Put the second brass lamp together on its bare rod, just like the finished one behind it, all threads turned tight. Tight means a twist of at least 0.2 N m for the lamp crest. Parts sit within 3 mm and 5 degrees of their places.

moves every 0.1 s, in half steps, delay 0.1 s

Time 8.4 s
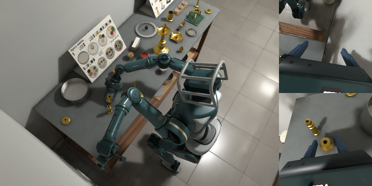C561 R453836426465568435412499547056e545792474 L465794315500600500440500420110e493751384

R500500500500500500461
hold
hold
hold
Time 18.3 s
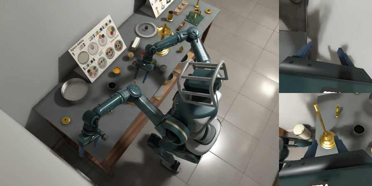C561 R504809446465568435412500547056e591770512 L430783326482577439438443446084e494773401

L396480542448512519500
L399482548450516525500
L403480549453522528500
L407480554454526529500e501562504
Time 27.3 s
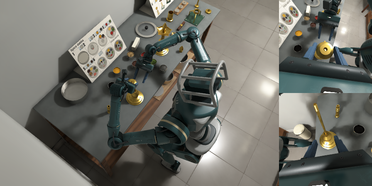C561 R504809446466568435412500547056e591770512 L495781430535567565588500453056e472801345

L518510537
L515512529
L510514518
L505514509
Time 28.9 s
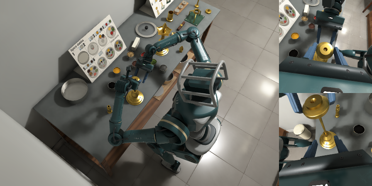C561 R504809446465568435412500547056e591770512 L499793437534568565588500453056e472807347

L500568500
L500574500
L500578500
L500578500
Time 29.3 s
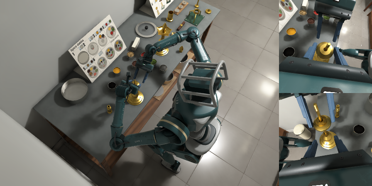C561 R504809446466568435412500547056e591770512 L498810437535567565588500453056e475816341

L500572500
L500562500
L500542500
L502524499
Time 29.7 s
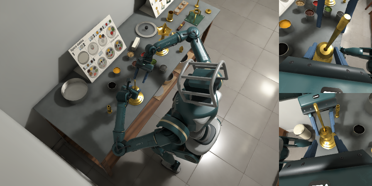C561 R504809446466568435412500547056e591770512 L498821437535567565588500453056e478822336

hold
L500502500500500500528
hold
hold
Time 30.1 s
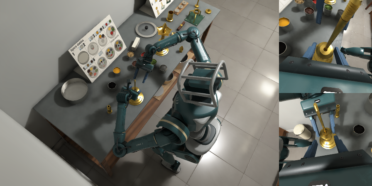C561 R504809446465568435412500547056e591770512 L499822437535567565588500453068e478822335

hold
hold
hold
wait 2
L491480484
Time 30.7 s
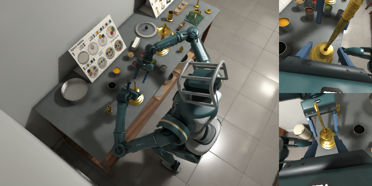C561 R504809446465568435412500547056e591770512 L498822437535567565588500453084e478822335

L481458466
L473440450
L465434441500500500467
L450444435
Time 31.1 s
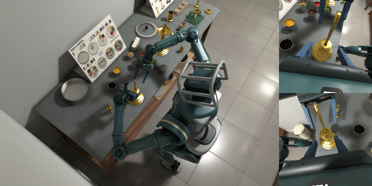C561 R504809446465568435412500547056e591770512 L493811427534567566588500453079e478816329

L433462434500498500500
L420482437500496500500
L414496442499496498500
L412504444499496498500
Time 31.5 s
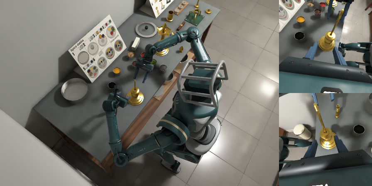C561 R504809446465568435412500547056e591770512 L474806412533567566590500456051e480812319

L413512445500494500500
L420534450500494500500
L428558456500494500500
L439574463500494500500
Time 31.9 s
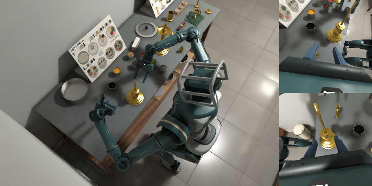C561 R504809446465568435412500547056e591770512 L458814401530567568591500460051e483812313

L449580468500494500500
L461572476
L472554482498498501500
L485530492498498501500
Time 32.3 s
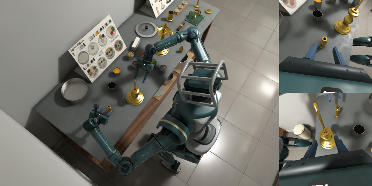C561 R504809446465568435412500547056e591770512 L450828396529567569592500462051e486815309

hold
L500502500
hold
L500504503
L506522516
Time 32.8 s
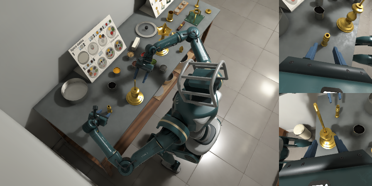C561 R504809446465568435412500547056e591770512 L450829396528567569593500462051e486815309

L515544532
L519556544
L519556547
L517546544
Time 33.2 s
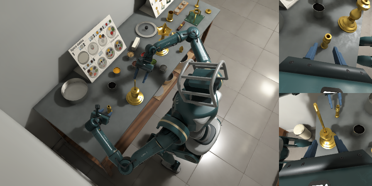C561 R504809446466568435412500547056e591770512 L453840404528567568592500462051e487820312

L513532534
L507518518
hold
L500500500
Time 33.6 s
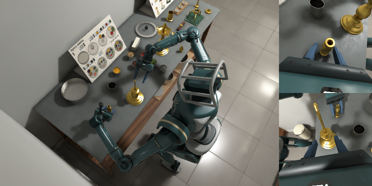C561 R504809446466568435412500547056e591770512 L455844409528567569593500462051e486823315

hold
L500500500501500502461
hold
hold
L500498500
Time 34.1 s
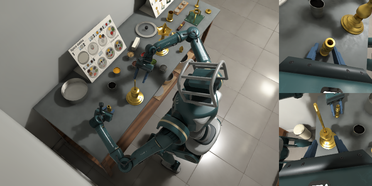C561 R504809446466568435412500547056e591770512 L455844409528567569593501462037e487823314

hold
hold
L500494500
L500468500
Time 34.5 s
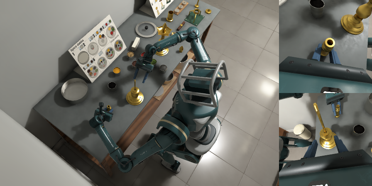C561 R504809446466568435412500547056e591770512 L455844409528567569593500462025e487823314

L506438500
L521412503
L538400507500502500500
L550398510500504500500
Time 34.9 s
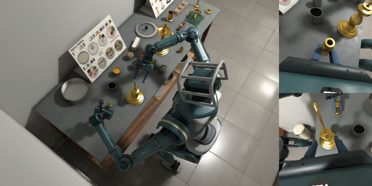C561 R504809446466568435412500547056e591770512 L458830410528567569593501462025e484818315

L559402510502506499500
L562406510502506499500
L563406512500506500500
L562404510500506500500
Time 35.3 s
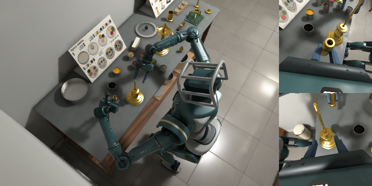C561 R504809446466568435412500547056e591770512 L471809412531567568591500459025e480812319

L562404510502506499500
L562406510502506499500
L560410512500506500500
L550422510
